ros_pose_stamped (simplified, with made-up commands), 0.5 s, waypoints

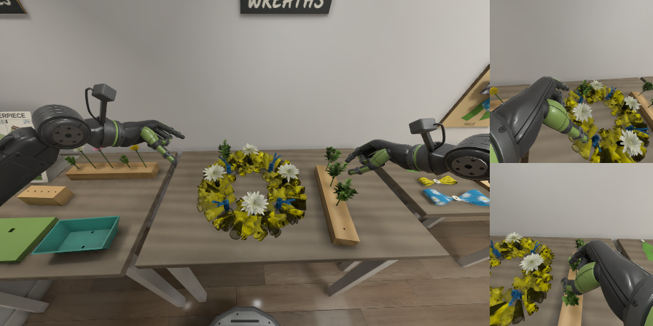R 465 -317 219, 19 54 -82, 96 -27 5, 21, tips 16 22 125, 15 72 125, 6 43 75, -10 40 66, -22 39 60. L 492 195 268, 6 -70 -71, -100 -9 0, 72, tips 15 12 123, 15 -105 124, 6 -43 75, -10 -40 66, -21 -39 59. Base. Camera 106 -1 543, 75 0 -66, 0 -100 0
right_pose: {position: {x: 0.4655, y: -0.3167, z: 0.2194}, orientation: {x: -0.755, y: -0.584, z: -0.252, w: 0.159}}
right_gripper: {position: 0.0206}
right_thumb: {thumb_x: 0.0155, thumb_y: 0.0220, thumb_z: 0.1246}
right_index: {index_x: 0.0155, index_y: 0.0716, index_z: 0.1253}
right_middle: {middle_x: 0.0064, middle_y: 0.0435, middle_z: 0.0747}
right_ring: {ring_x: -0.0100, ring_y: 0.0398, ring_z: 0.0664}
right_little: {little_x: -0.0216, little_y: 0.0392, little_z: 0.0600}
left_pose: {position: {x: 0.4915, y: 0.1950, z: 0.2680}, orientation: {x: 0.684, y: -0.622, z: 0.281, w: 0.258}}
left_gripper: {position: 0.0715}
left_thumb: {thumb_x: 0.0151, thumb_y: 0.0123, thumb_z: 0.1230}
left_index: {index_x: 0.0149, index_y: -0.1053, index_z: 0.1237}
left_middle: {middle_x: 0.0063, middle_y: -0.0432, middle_z: 0.0745}
left_ring: {ring_x: -0.0099, ring_y: -0.0402, ring_z: 0.0661}
left_little: {little_x: -0.0212, little_y: -0.0392, little_z: 0.0594}
base: {forward: 0.0000, left: 0.0000, turn_left: 0.000}

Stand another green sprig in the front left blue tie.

right_pose: {position: {x: 0.4355, y: -0.3967, z: 0.1494}, orientation: {x: -0.755, y: -0.583, z: -0.251, w: 0.162}}
right_gripper: {position: 0.0200}
right_thumb: {thumb_x: 0.0154, thumb_y: 0.0221, thumb_z: 0.1246}
right_index: {index_x: 0.0153, index_y: 0.0716, index_z: 0.1253}
right_middle: {middle_x: 0.0063, middle_y: 0.0433, middle_z: 0.0742}
right_ring: {ring_x: -0.0101, ring_y: 0.0400, ring_z: 0.0663}
right_little: {little_x: -0.0208, little_y: 0.0394, little_z: 0.0594}
left_pose: {position: {x: 0.4918, y: 0.1957, z: 0.2672}, orientation: {x: 0.684, y: -0.621, z: 0.281, w: 0.258}}
left_gripper: {position: 0.0719}
left_thumb: {thumb_x: 0.0150, thumb_y: 0.0119, thumb_z: 0.1231}
left_index: {index_x: 0.0148, index_y: -0.1056, index_z: 0.1242}
left_middle: {middle_x: 0.0063, middle_y: -0.0432, middle_z: 0.0744}
left_ring: {ring_x: -0.0099, ring_y: -0.0402, ring_z: 0.0665}
left_little: {little_x: -0.0216, little_y: -0.0392, little_z: 0.0595}
base: {forward: 0.0001, left: 0.0000, turn_left: 0.000}
